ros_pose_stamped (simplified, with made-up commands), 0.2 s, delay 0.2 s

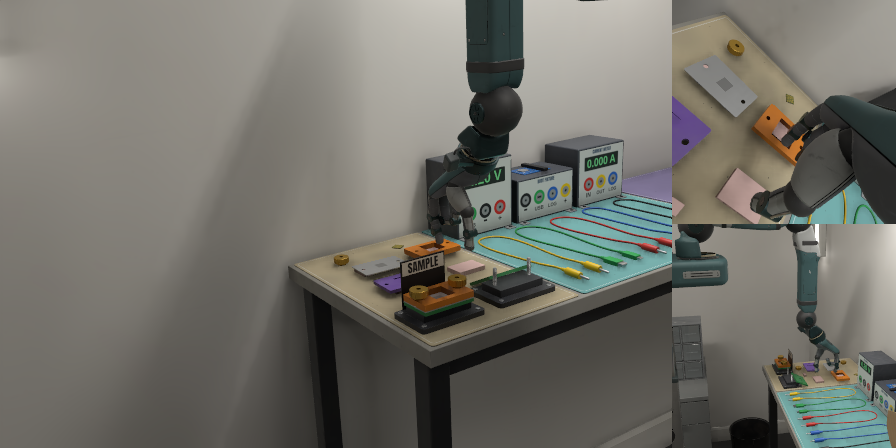R 526 -24 45, -11 1 -99, 99 -8 -11, 42, tips 15 8 124, 15 85 125, 6 44 74. Camera -325 759 430, 80 -52 -29, -56 -82 -8
pose: {position: {x: 0.5259, y: -0.0241, z: 0.0453}, orientation: {x: -0.735, y: -0.676, z: 0.038, w: 0.041}}
gripper: {position: 0.0415}
thumb: {thumb_x: 0.0151, thumb_y: 0.0079, thumb_z: 0.1242}
index: {index_x: 0.0153, index_y: 0.0853, index_z: 0.1252}
middle: {middle_x: 0.0061, middle_y: 0.0436, middle_z: 0.0740}

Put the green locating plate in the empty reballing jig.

pose: {position: {x: 0.4419, y: -0.0198, z: 0.0457}, orientation: {x: -0.730, y: -0.670, z: 0.095, w: 0.099}}
gripper: {position: 0.0418}
thumb: {thumb_x: 0.0150, thumb_y: 0.0071, thumb_z: 0.1242}
index: {index_x: 0.0153, index_y: 0.0862, index_z: 0.1252}
middle: {middle_x: 0.0061, middle_y: 0.0432, middle_z: 0.0737}
